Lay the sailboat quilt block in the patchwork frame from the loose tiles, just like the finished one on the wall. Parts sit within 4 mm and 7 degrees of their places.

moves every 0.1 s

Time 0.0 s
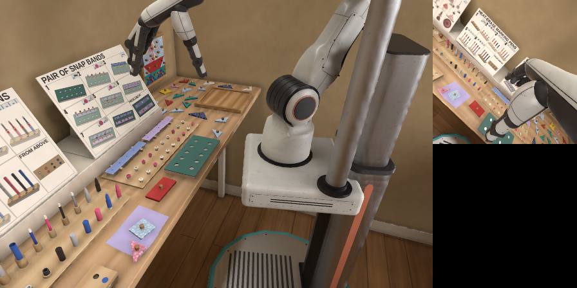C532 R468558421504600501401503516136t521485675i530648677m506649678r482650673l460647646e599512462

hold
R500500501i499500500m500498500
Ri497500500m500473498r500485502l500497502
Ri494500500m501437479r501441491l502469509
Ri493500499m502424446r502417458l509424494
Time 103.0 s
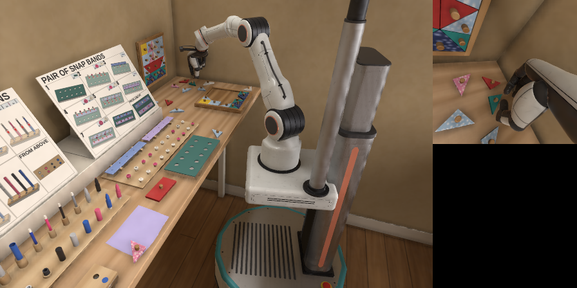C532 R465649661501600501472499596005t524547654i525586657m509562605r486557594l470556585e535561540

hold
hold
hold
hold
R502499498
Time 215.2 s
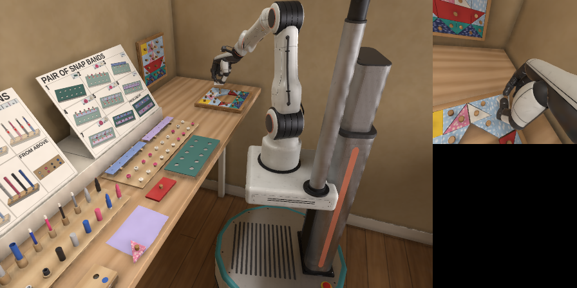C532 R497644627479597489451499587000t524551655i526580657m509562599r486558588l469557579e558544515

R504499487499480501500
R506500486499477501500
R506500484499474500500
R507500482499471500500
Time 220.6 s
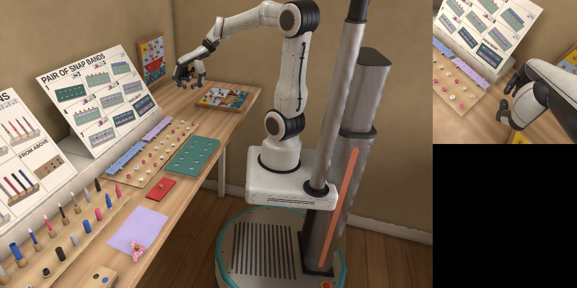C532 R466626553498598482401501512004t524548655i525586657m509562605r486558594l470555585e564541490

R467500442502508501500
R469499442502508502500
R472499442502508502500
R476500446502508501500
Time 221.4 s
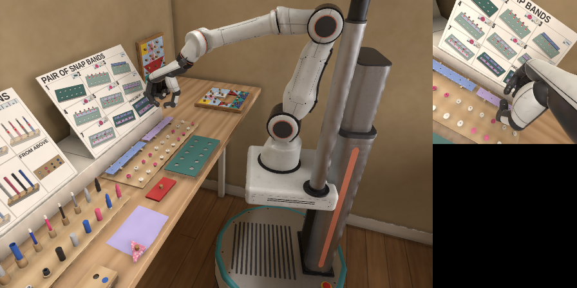C532 R443626508495599489406500534004t524548655i525586657m509562605r486558594l470555585e582543486

R487500453501506501500
R489500452501506500500
R491500451500506500500
R492500447500507500500
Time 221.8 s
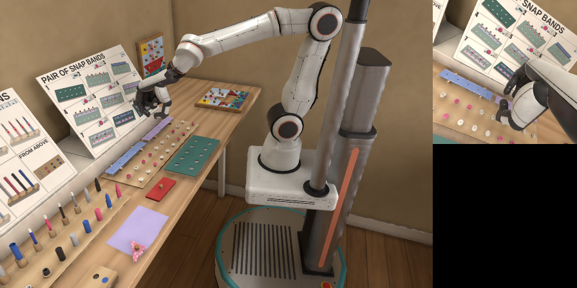C532 R438626488495600492410499543004t524548655i525586657m509562605r486558594l470555585e580543492

R492499442501508499500
R494499436501508499500
R496498434501508499500
R499498435500508499500
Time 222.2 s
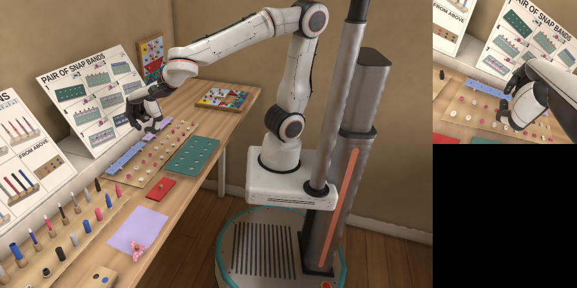C532 R435626461494600495416497554004t524548655i525586657m509562605r486558594l470555585e568541494

R501499435500508498500
R503500435500507498500
R504501436500507497500
R506501436500508497500
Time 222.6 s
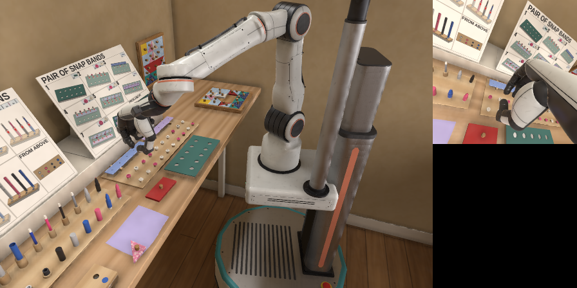C532 R435625433495600498423497564004t524548655i525586657m509562605r486558594l470555585e552542483

R508502434500508497500
R511507435500507498500
R512515436501507498500
R513523439500507497500
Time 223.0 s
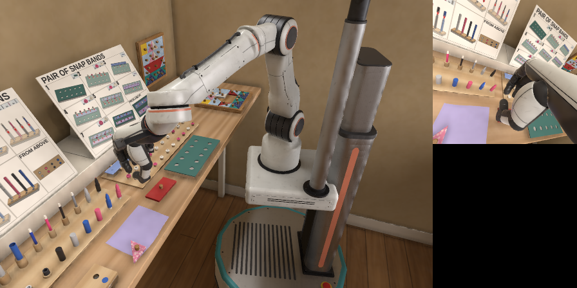C532 R439628405496600501432497573004t524548655i525586657m509562605r486558594l470555585e540549464

R514531439500507497500
R514534445500506498500
R514534453499505498500
R511528467499504498500
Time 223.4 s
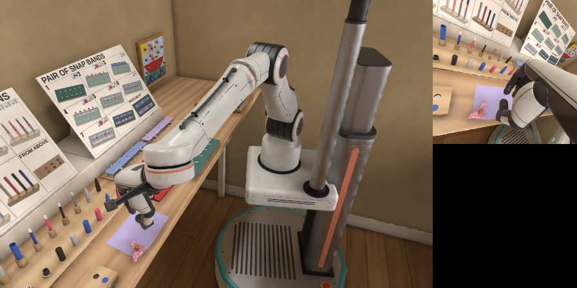C532 R445640383498600503439497579004t524548655i525586657m509562605r486558594l470555585e532562443

R507521478499502498500
R503513489
R501505497498500499500
hold
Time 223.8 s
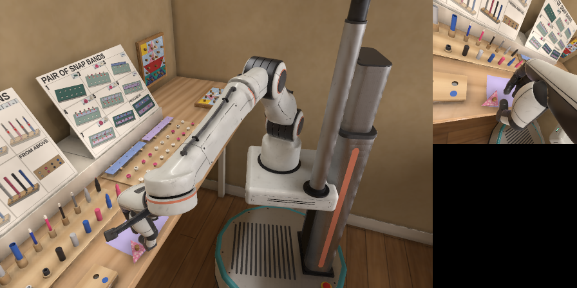C532 R448648374500600503441498581004t524548655i525586657m509562605r486558594l470555585e530567437

hold
hold
hold
R500499503
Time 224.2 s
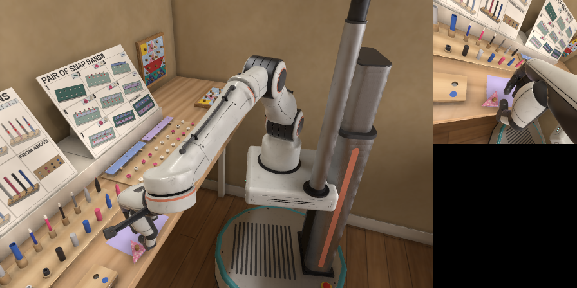C532 R448648374500600502441498581004t524548655i525586657m509562605r486558594l470555585e530567437

hold
hold
hold
R498507499
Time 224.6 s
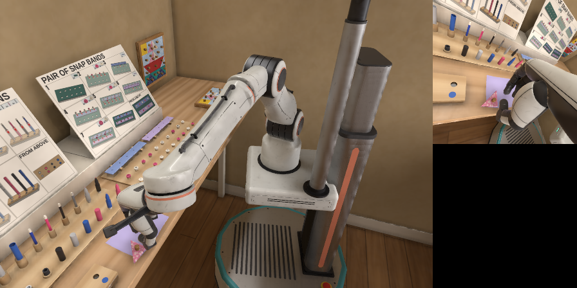C532 R447649375500600502441499581004t524548655i525586657m509562605r486558594l470555585e530567438

R496515497500501500500
R496519496
R497517497
R499514499500500500500
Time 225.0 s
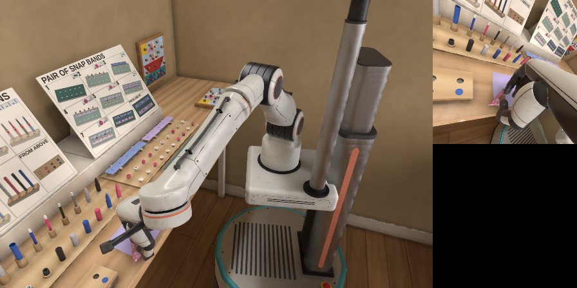C532 R446657373500600502442498582004t524548655i525586657m509562605r486558594l470555585e528571435

R500509500
hold
hold
Rt500502500i500497500
Rt500504500i501495500
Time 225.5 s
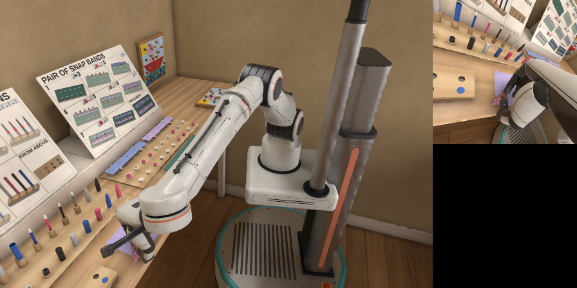C532 R445658373500600502442498582004t524548654i525585657m509562605r486558594l470555585e528571434

hold
Rt500504500i501495500
Rt500499500i500499500
Rt500500499i500499499m500500497r500500498l500500498
R501501501m500500496r500500496l500500497
